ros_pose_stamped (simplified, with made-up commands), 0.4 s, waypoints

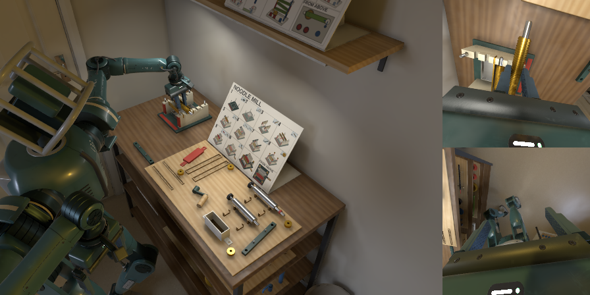R 281 -266 1114, -1 0 -100, -26 -97 0, 110. L 235 656 952, 8 7 -99, -71 -70 -11, 21. Base. Camera 610 -654 1854, -11 75 -65, 99 14 0
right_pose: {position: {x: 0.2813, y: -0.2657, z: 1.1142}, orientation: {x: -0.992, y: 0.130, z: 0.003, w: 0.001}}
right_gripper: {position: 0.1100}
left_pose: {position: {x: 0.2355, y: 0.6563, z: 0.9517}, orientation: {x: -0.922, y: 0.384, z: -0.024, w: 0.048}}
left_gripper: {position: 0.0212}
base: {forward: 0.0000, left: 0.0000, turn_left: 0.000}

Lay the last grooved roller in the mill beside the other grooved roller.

right_pose: {position: {x: 0.2812, y: -0.2658, z: 1.1142}, orientation: {x: -0.992, y: 0.130, z: 0.003, w: 0.001}}
left_pose: {position: {x: 0.1942, y: 0.7275, z: 0.9420}, orientation: {x: -0.921, y: 0.384, z: -0.027, w: 0.057}}
left_gripper: {position: 0.0003}
